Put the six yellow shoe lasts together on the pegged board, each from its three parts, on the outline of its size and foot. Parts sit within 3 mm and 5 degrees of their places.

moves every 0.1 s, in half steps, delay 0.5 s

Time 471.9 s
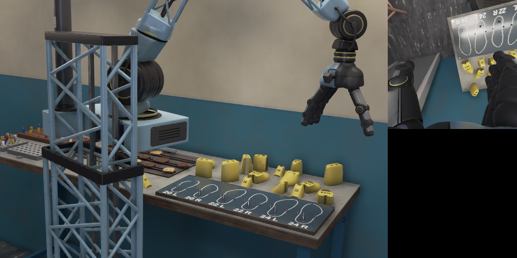C513 R607570581500600500431501573152t500408676i530590678m500590678r470590678e512435581

hold
R498490501
R499472503
R493466519500498500500
R487472540
R478484570500494500500
R468492598500492500500
R459498618500490500500
R459500624500490500500
R459500624501490502500
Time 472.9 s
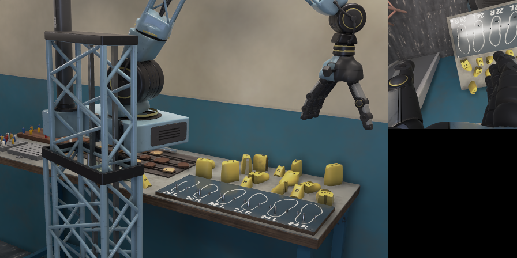C513 R605565585501600500431501572152t500408676i530590678m500590678r470590678e508433583

R459500624501490502500
R459500624501490502500
R457500624503490501500
R459498624502490499500
R459498624502490499500
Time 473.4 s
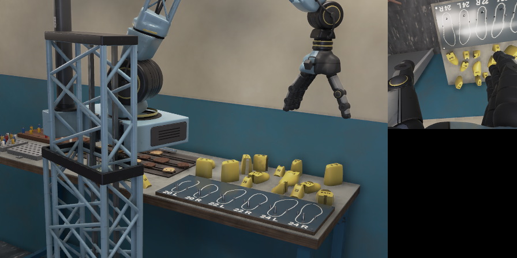C513 R596564614501600499425501566152t500408676i530590678m500590678r470590678e502430593

R457500624501490502500
R459502624501490502500
R462500619503490501500
R463500610502492499500
R469500587502494499500
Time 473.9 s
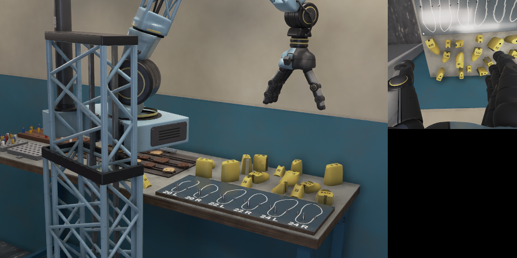C513 R585564645501600499420501559152t500408676i530590678m500590678r470590678e501429602

R479500561
R491500530503498501500
R497498511e509504495
hold
hold
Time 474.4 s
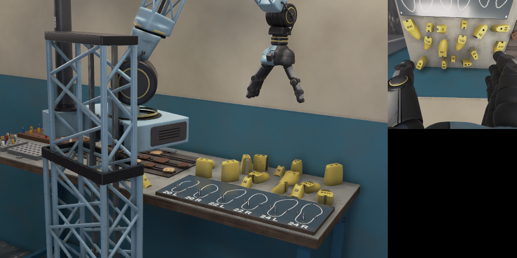C513 R575564674501600499415501553152t500408676i530590678m500590678r470590678e504430610

hold
B499500497
B497500489
B494500478
R501500496 B490500467
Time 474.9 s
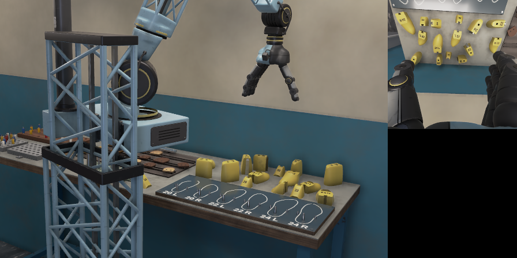C513 R574564678500600500415500552152t500408676i530590678m500590678r470590678e505431611

B487500457
B484501447
R501500497 B482501438
R501500497 B479501432
B478501427
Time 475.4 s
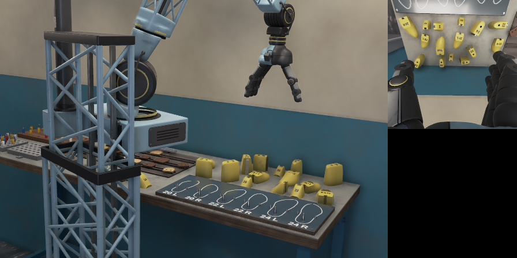C513 R577564670500600500418500557152t500408676i530590678m500590678r470590678e504431606

B477502423
B476502420
B476502421
B476502423
R500500500 B477502425
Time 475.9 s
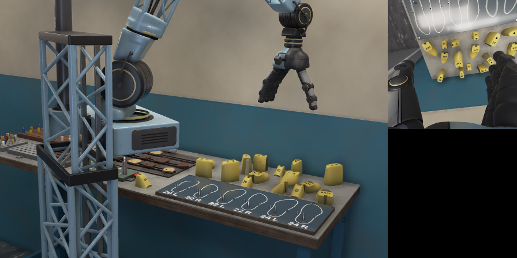C513 R583564633500600500432500573152t500408676i530590678m500590678r470590678e499431587

B478501430
B481501436
B483501443
R501500502 B486501450
R501500502 B488501461
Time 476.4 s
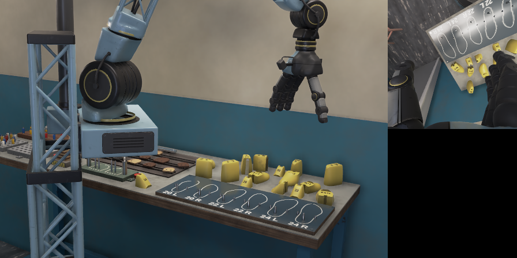C513 R580564586500600500455500589152t500408676i530590678m500590678r470590678e486431566

B491501472
R501500504 B495500483
R501500504 B498500495
B498500506
R501500502 B496500518
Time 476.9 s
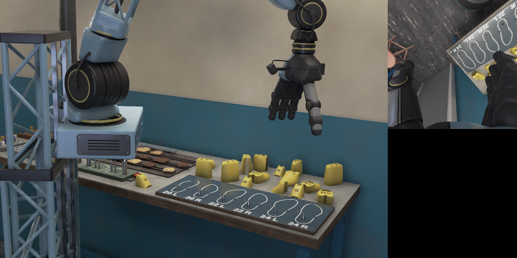C513 R570564555500600501473500596152t500408676i530590678m500590678r470590678e474431553

B493500530
R499498503 B490500541
B487500551
R499498503498498501500 B486500560
R499500503 B484499567
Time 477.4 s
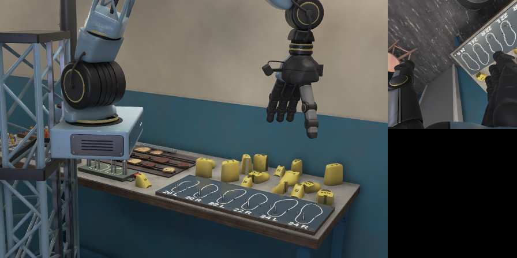C513 R568564555500600500474500597152t500408676i530590678m500590678r470590678e472431553

B483499573
B481499577
B481499579
B480499580
B481499578
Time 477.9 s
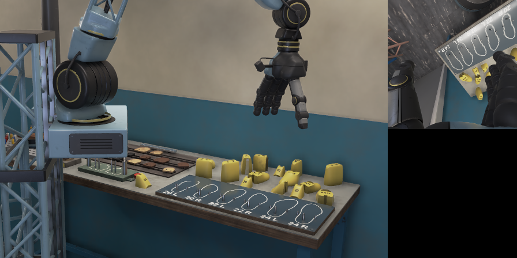C513 R564564583500600500456500590152t500408676i530590678m500590678r470590678e469431563

B481499575
B483499571
B485499564
B487499556
B488500545
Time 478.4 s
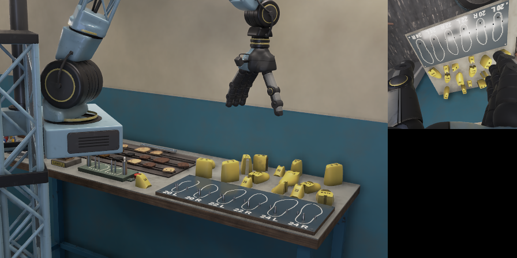C513 R547564621500600499433500575152t500408676i530590678m500590678r470590678e462431577

B491500535
R501500497 B494500524
B497500512
R503500497
hold
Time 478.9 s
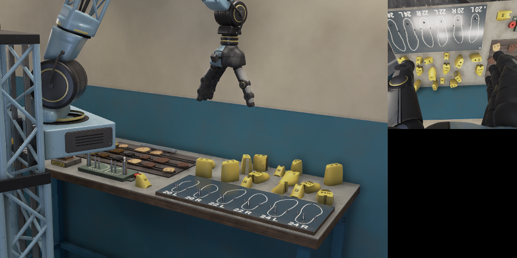C513 R527564648500600499419501559152t500408676i530590678m500590678r470590678e454431586

hold
hold
B500500500
R500504500
R500514500e500514500
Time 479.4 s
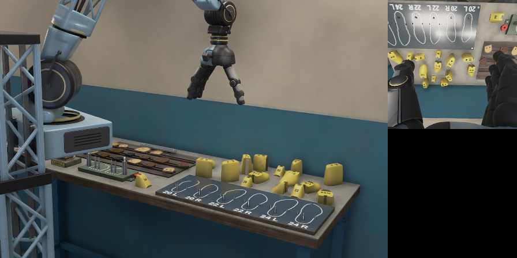C513 R523564652500600500416500555152t500408676i530590678m500590678r470590678e451431588

R500526500e498528501
R500538500e498540501
R500548500e502544499
R500556500e506548500
R500554500e504548501
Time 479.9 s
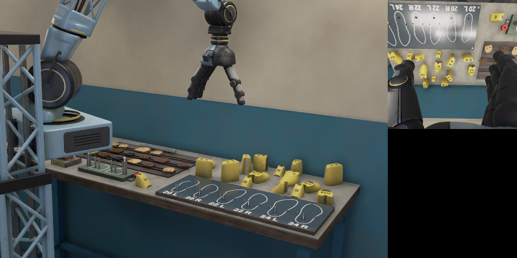C513 R523565652500600500416500555152t500408676i530590678m500590678r470590678e452432588

R500546500e500546500
R500542500e498544501
R500542500e500544500
R500544500e500544500
R500546500e500544500
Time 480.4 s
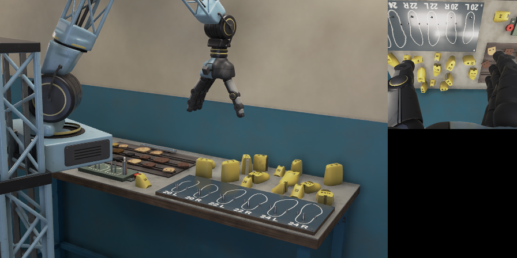C513 R523578652500600500417500555152t500408676i530590678m500590678r470590678e453443588

R500544500e500544500
R500542500e499544498
R499542498e497544499
R499542498e498544501
R500542500e498544501
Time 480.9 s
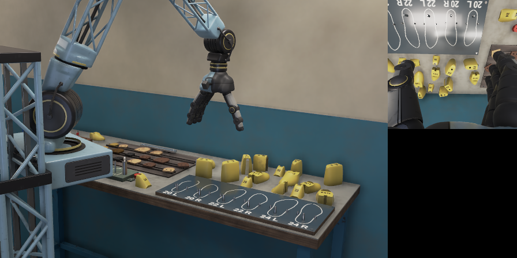C513 R523589652500600500416500555152t500408676i530590678m500590678r470590678e453455588

R500542500e500544500
R500538500e497542499
R500528500e493538498
R500516500e494524500
hold
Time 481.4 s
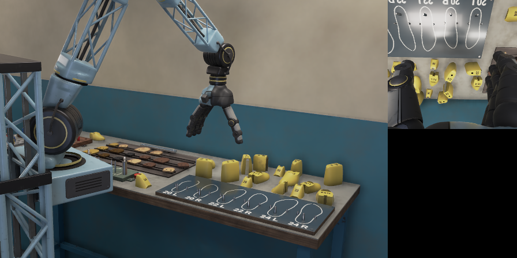C513 R523600652500600500416500555152t500408676i530590678m500590678r470590678e452466588

hold
hold
hold
R501500502500502500500
R498500507500510500500t500503500i500496500m500496500r500496500
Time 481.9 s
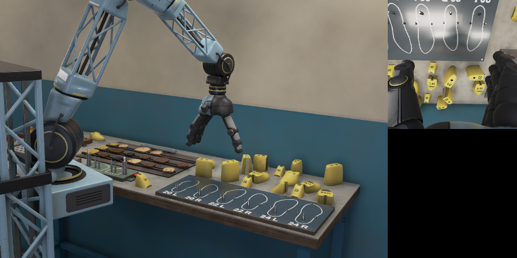C513 R523606652500600500416500555152t500408676i530590678m500590678r470590678e451474588

R495500518500522500500t500507500i500493500m500493500r500493500
R492498534500542500500t500510500i500491500m500491500r500491500
R488498550500560500500t500510499i500490499m500490499r500490499
R487498559500570500500t500509499i500490499m500490499r500490499
R486496561500574500500t500507500i500490500m500490500r500490500
R487496560500576500500t500507500i500490500m500490500r500490500
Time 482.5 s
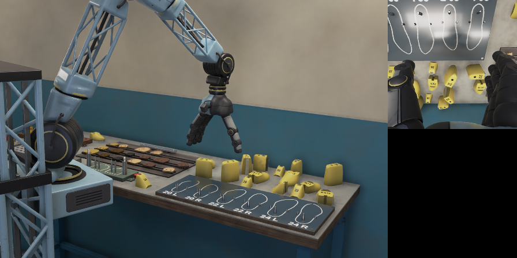C513 R523606653500600500421500561151t500411676i530586679m500586679r470586679e451474589

R486498561500578500500t500507500i500489500m500489500r500489500
R486510563500578500500t500507500i500489500m500489500r500489500
R486528561500576500500t500508499i500489500m500489500r500489500
R487550559502572499500t500508499i500489500m500489500r500489500
R488570550501564497500t500509500i500489500m500489500r500489500
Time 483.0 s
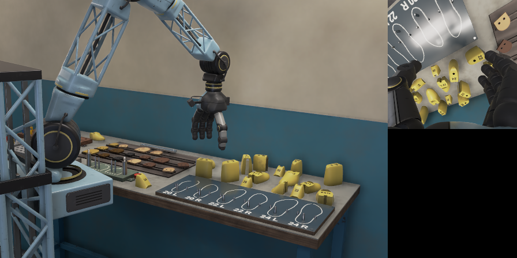C513 R519605668500600500470500595122t500424676i530570678m500570678r470570678e452475598

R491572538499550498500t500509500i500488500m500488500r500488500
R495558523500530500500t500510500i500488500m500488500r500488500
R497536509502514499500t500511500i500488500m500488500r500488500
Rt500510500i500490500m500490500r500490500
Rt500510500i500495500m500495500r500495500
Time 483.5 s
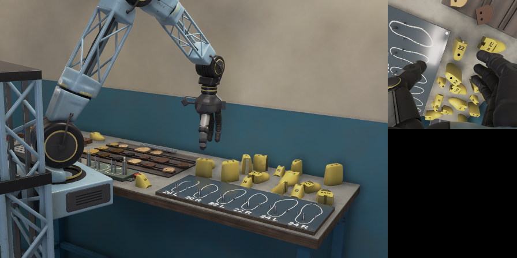C513 R516614683500600500534500594094t500435676i530553678m500553678r470553678e455479610

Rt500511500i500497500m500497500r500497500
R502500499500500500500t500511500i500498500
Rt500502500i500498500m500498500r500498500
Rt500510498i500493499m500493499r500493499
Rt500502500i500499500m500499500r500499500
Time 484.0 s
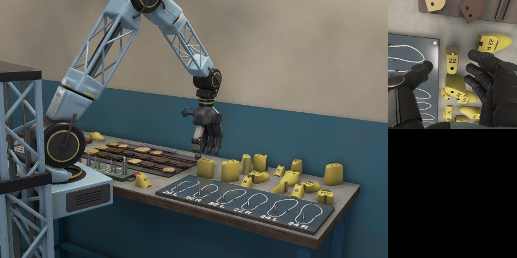C513 R515623686500600500548500588067t500448676i530538678m500538678r470538678e458482615

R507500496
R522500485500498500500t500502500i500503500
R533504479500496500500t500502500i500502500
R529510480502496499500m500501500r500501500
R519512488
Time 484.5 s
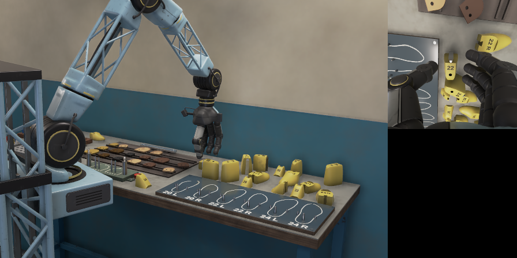C513 R515623686500600500548500588050t500460675i530533678m500533678r470533678e458482615

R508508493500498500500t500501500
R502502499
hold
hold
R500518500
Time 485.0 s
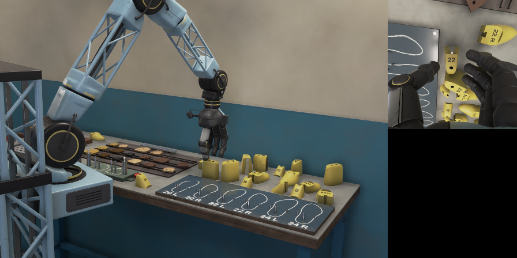C513 R521624682500600501546499589050t500461676i530535678m500535678r470535678e461483614

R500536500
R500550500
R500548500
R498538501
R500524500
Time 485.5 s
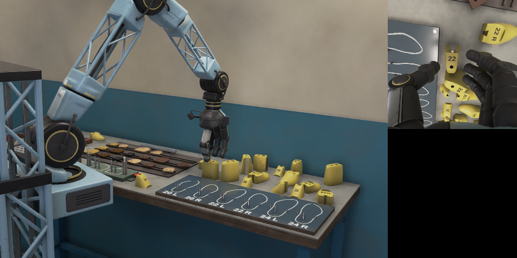C513 R521626682500600501545499589050t500462676i530535678m500535678r470535678e462484614

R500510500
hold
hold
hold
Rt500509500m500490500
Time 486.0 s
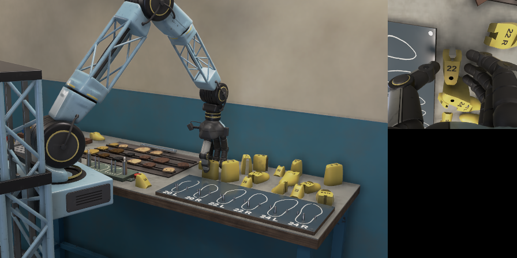C513 R521636682500600500545500589050t500462676i530535678m500535678r470535678e467488618

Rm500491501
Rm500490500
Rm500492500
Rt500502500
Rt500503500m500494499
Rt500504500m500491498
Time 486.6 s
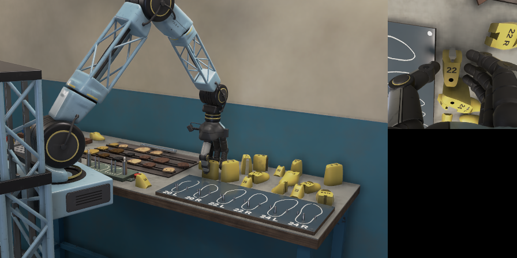C513 R521636682500600500545499589042t500466676i530535678m500531678r470535678e467488618

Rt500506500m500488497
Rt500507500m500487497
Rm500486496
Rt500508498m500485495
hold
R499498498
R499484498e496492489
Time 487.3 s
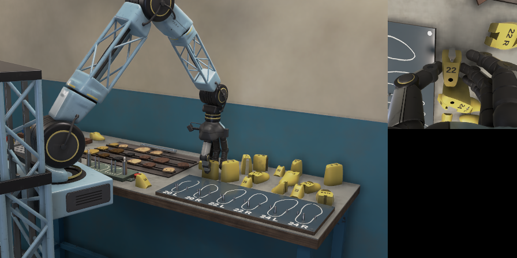C513 R521636682500600500545499589029t500471677i530535678m500523679r470535678e467488618

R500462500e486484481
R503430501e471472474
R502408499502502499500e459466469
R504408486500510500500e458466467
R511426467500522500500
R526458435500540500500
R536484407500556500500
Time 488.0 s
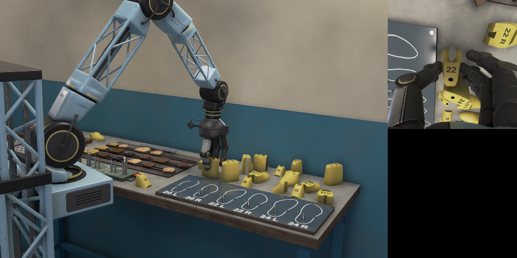C513 R522629682500600501545499589028t500471677i530535678m500523679r470535678e464485615

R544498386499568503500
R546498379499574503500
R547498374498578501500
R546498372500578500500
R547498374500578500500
